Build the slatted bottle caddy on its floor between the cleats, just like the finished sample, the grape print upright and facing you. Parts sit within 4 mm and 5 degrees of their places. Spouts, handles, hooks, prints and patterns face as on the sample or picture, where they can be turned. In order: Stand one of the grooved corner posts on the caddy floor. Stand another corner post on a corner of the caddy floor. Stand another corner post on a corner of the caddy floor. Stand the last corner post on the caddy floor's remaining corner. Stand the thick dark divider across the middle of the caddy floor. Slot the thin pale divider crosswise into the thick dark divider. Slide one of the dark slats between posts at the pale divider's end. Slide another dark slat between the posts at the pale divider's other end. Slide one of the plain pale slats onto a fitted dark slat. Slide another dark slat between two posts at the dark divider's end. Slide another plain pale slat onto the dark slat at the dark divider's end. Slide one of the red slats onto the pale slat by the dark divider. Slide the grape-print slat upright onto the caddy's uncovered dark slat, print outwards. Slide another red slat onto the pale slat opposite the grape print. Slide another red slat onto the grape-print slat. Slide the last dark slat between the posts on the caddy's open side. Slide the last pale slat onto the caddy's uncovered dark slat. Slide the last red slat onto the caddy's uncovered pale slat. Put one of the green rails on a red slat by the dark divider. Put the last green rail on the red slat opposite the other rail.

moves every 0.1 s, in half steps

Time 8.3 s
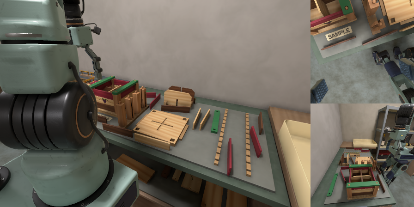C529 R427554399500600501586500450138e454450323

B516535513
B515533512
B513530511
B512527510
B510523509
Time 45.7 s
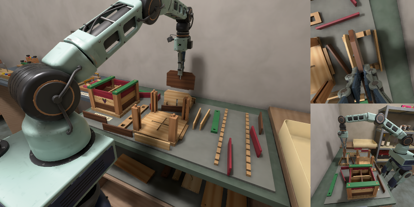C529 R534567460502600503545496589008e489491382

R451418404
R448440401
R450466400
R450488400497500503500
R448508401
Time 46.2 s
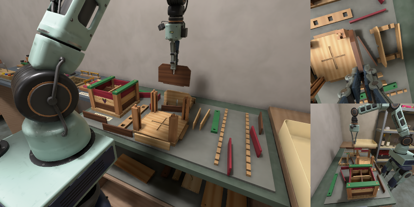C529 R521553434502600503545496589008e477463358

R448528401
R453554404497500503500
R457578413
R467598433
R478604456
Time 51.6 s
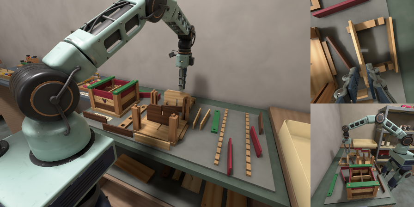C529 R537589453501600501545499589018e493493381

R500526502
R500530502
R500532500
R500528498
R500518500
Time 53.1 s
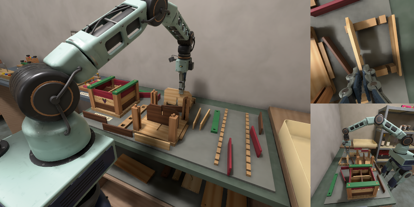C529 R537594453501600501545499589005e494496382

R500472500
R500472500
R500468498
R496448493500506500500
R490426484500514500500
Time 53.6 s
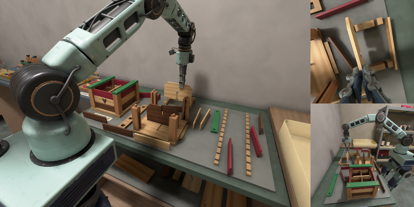C529 R536583452501600501548499588004e492491380

R478404464498532500500
R465394444498550500500
R454402428500562500500
R450420419500570502500
R447448417498572502500
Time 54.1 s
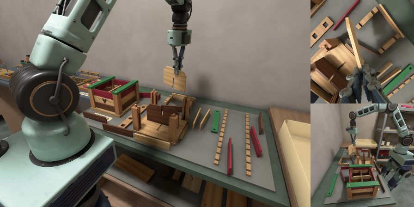C529 R526558435501600501586498552004e479468365

R447476417498572502500
R447494417498574502500
R447500417498572502500
R448504419498572500500
R450512421498570500500
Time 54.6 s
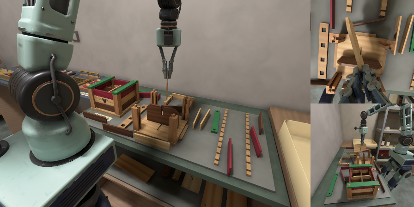C529 R511558412501600501599499486004e463454349

R457532432498560502500
R466548446498548502500
R478544466498530502500
R490528482498516500500
R496512493
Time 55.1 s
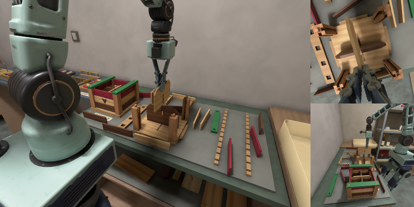C529 R505567402501600501589500455004e457451343

hold
hold
hold
R500504502
R500508502
R500510500
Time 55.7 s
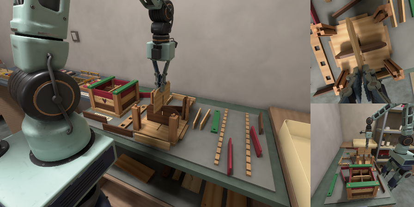C529 R505568402501600500589500455004e458451344

R500510500500500498500
R500512500
R500516500
R500522500
R500532500
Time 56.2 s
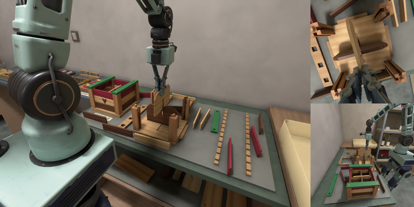C529 R505573402501600500589499455004e459452346

R500546500
R500558498
R500560498
R500558500
R500548500
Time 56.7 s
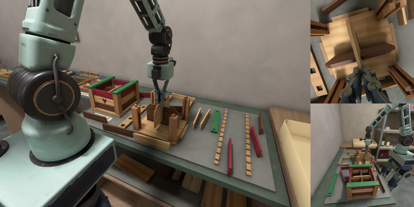C529 R505589402501600500589499455004e465456353

R500538500
R500524500
R500516500
R500510500
R500508500
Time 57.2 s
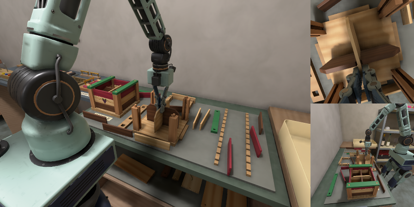C529 R505594402501600500589499455004e467458356

R500508500
R500508500
hold
hold
R500504500500500500510
hold
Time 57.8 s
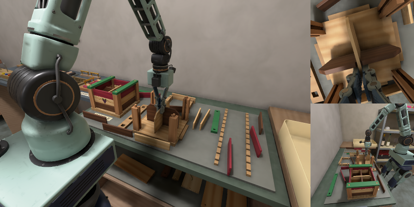C529 R505595402501600500589499455006e468459357

hold
hold
R500494500
R500486500
R500470500
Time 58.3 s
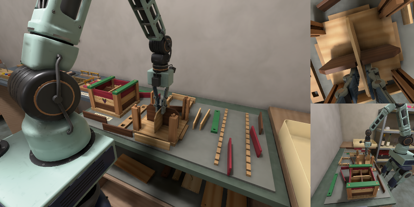C529 R505594402501600500589499455016e468458356

R500452502500502500500
R505448513500510500500
R512466528500524500500
R521486549500542502500
R529496567500556502500
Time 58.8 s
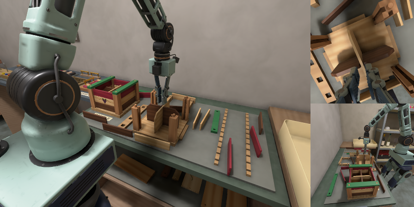C529 R507584408501600500580499440016e465457356

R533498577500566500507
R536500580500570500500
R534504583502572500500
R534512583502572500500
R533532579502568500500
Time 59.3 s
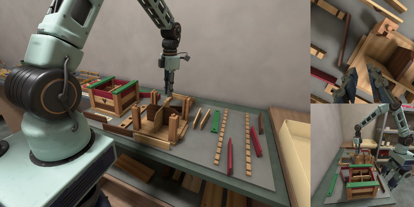C529 R516585430500600500526500404023e469468373

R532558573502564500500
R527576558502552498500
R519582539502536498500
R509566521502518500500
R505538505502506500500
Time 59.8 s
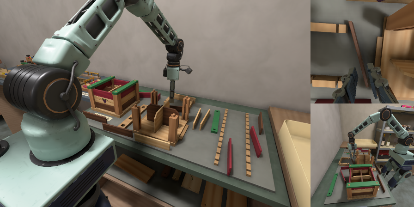C529 R522603443500600500486500401023e474485388

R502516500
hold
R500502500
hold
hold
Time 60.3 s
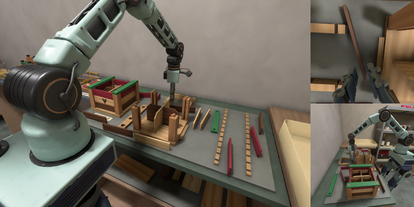C529 R523605443500600501485501401023e474486388

R500488500
R506478499
R524482497
R542496495500502500500
R536514496
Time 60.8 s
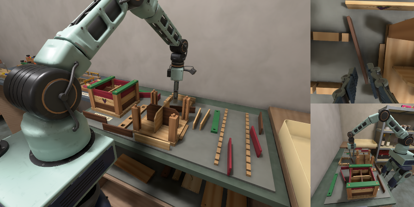C529 R529603443500600501484501401023e476486387

R520522498
R506516501
hold
hold
hold
R500508500
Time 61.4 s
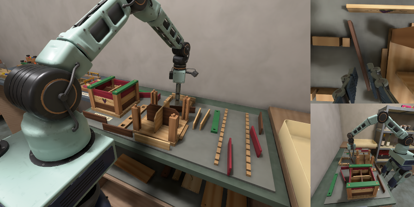C529 R530605443500600501484501401023e478489388

R500516500500500498500
R500526500
R500532498
R500532500
R500524500
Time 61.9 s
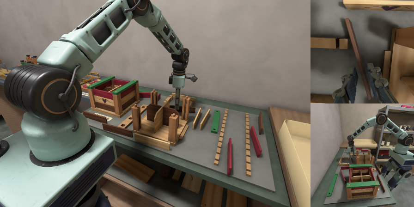C529 R530613443501600500484501401023e479492390

R500516500
R500510500500500500485
hold
hold
hold
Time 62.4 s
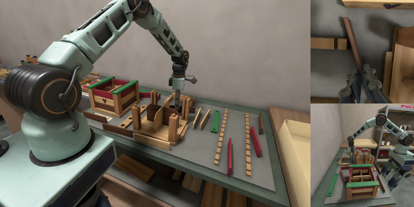C529 R530615443501600500484501401007e480494391

R500498500500500500497
R500492500
R500482500
R500456500
R500428500
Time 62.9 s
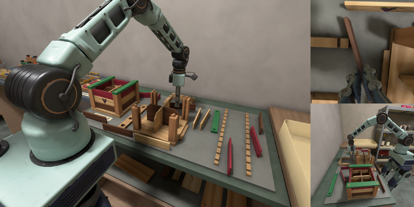C529 R530608443501600500484501401006e479491389

R498404498
R492390493500502500500
R476386483500512500500
R456390468500522500500
R439406454498530500500
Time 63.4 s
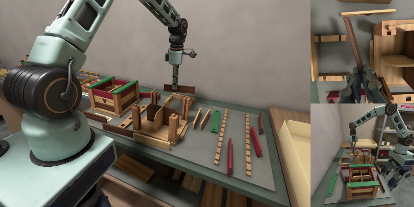C529 R523578438502600501473502404006e470474379

R432432449498534502500
R444478459498528502500
R463514471498520500500
R481530486498510500500
R493526495
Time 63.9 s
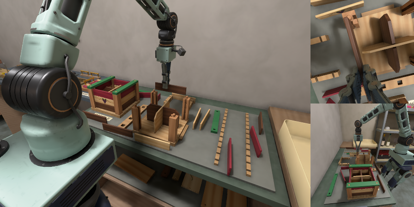C529 R512576429501600501456501410006e460464371

hold
R500506500
hold
hold
R500504500500502500500
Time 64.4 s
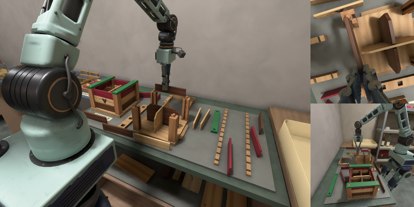C529 R512578429501600501456501410006e460465372

R500510500
R500512500
R500510500
R500508500
R500510500
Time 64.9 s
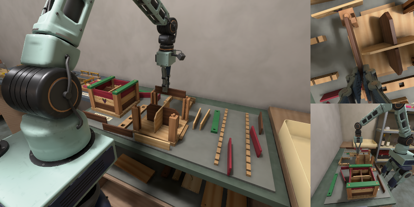C529 R512581429501600501455501411006e461466373

R500516500
R500526500
R500542500
R500556500
R500568500
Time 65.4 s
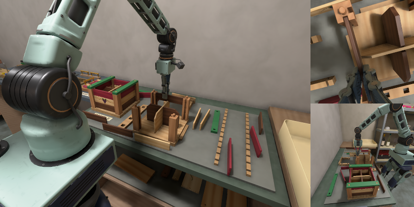C529 R512592429501600501455501411006e463469377

R500576500
R500570500502500500500
R500560500
R500546500
R500534500
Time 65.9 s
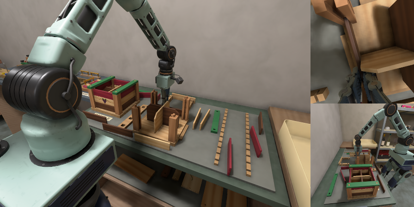C529 R512608429501600501455501411006e467477383

R500522498
R500510500
R500504500
hold
hold
R500502500500500500511
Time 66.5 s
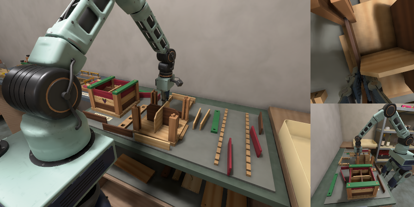C529 R512610429501600501455502411006e468478385

R500500500
R500494500
R500484500
R500460498
R495434497
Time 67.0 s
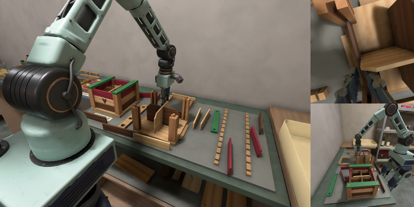C529 R512604429501600501455502411017e466476383

R484408491
R466396485500498500500
R443398471
R419414458498498500506
R406442451498496500500
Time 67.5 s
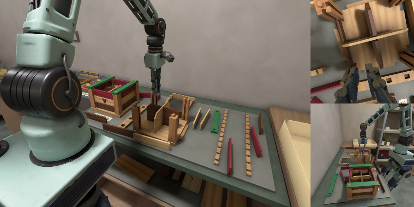C529 R497579422502600502457503410021e454460366

R401468450498496500500
R399490450497496503500
R397506448497496503500
R399532448
R401556448498496502500
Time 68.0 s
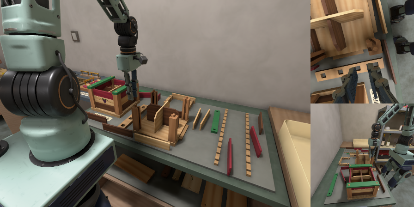C529 R470581408501600501460502409023e444451349

R399582450498496502500
R404596451
R419592458498498500500
R442574469500498502500
R468548482500498502500
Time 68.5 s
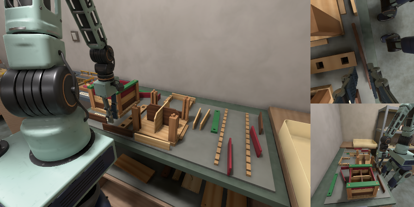C529 R449604397501600501462501408023e438454358

R486524493
R496508499
hold
hold
R500506500
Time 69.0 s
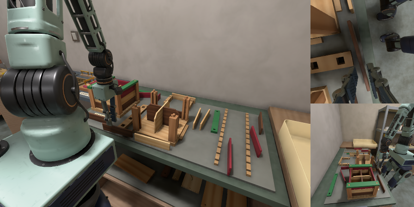C529 R448606397500600501462501407023e438456361

R500512500
R500520500
R500526500
R500526500
R500520500
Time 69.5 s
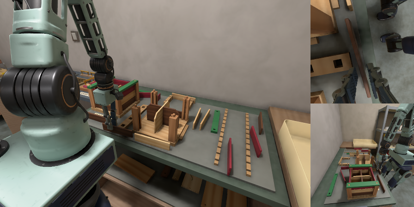C529 R448612397500600500462500407023e439459367

R500512500
R500506500500500500485
R500504500
hold
hold
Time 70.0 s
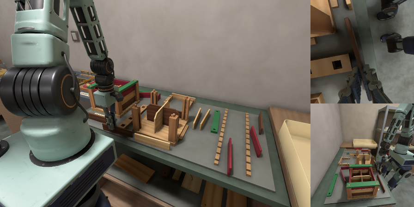C529 R448613397500600500462500407007e439460369

R500498500500500500497
R500494500
R500484500
R500462500
R500436500
